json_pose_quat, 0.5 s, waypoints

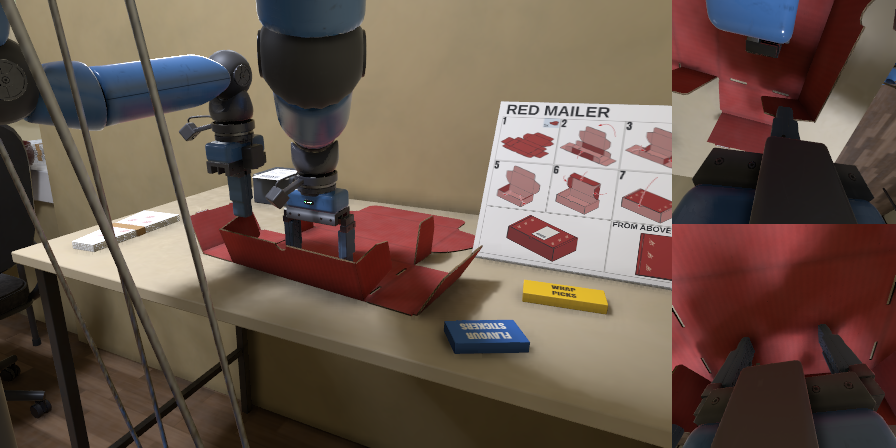R 468 -2 16, 6 0 -100, -6 -100 0, 93. L 436 132 94, 8 1 -100, -100 6 -7, 0. Base. Camera -216 -384 325, 85 44 -30, 46 -89 0
{"right": {"position": [0.468, -0.002, 0.016], "rotation": [0.000, 0.999, -0.030, 0.030], "gripper": 0.093}, "left": {"position": [0.436, 0.132, 0.094], "rotation": [0.029, -0.687, 0.726, -0.024], "gripper": 0.000}, "base": [0.000, 0.000, 0.000]}

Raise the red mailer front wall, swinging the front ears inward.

{"right": {"position": [0.466, -0.004, 0.008], "rotation": [0.001, 0.999, -0.029, 0.026], "gripper": 0.094}, "left": {"position": [0.449, 0.137, 0.081], "rotation": [0.012, -0.659, 0.752, -0.010]}, "base": [-0.001, 0.000, 0.000]}
